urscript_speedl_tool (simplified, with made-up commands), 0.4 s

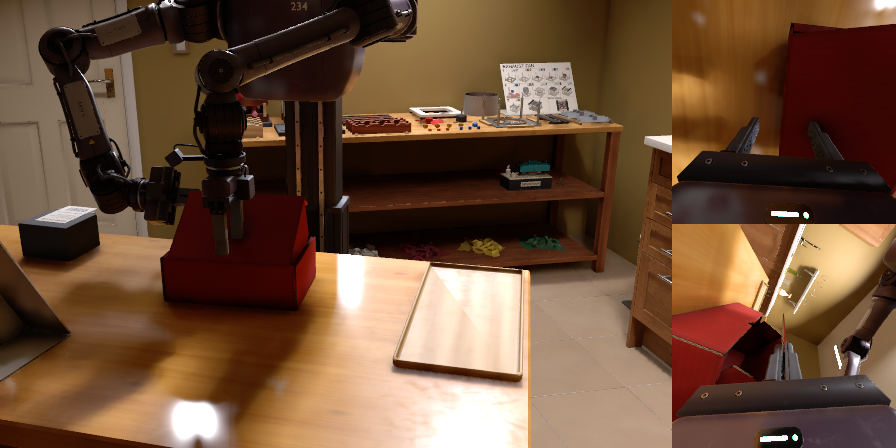R -254 386 1349, 98 0 -18, 9 -86 50, 2. L -186 406 1160, 1 100 2, 18 -2 98, 70. Base. Camera 1445, 0 31 95, 100 0 0

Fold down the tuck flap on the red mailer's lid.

right: speedl(in_tool([-0.012, -0.055, 0.000, -0.01, -0.01, -1.08]), a=5)
right: rq_move(255)
left: speedl(in_tool([0.000, 0.000, 0.000, 0.00, 0.00, 0.00]), a=5)
left: rq_move(93)
set_base([0.000, 0.000, 0.000])
